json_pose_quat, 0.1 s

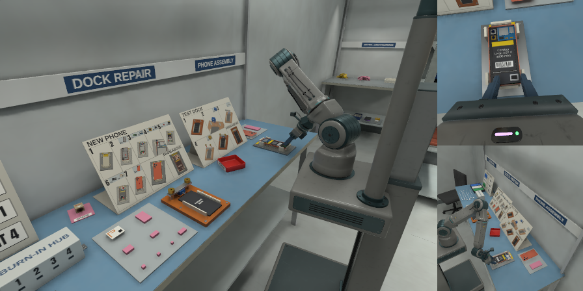R 315 -361 48, 55 -10 -83, -17 -99 0, 45. Camera 47 947 614, 44 -80 -42, -88 -48 -1
{"arm": {"position": [0.315, -0.361, 0.048], "rotation": [0.027, 0.953, -0.081, 0.291], "gripper": 0.045}}

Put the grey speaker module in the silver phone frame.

{"arm": {"rotation": [0.026, 0.953, -0.081, 0.291], "gripper": 0.035}}
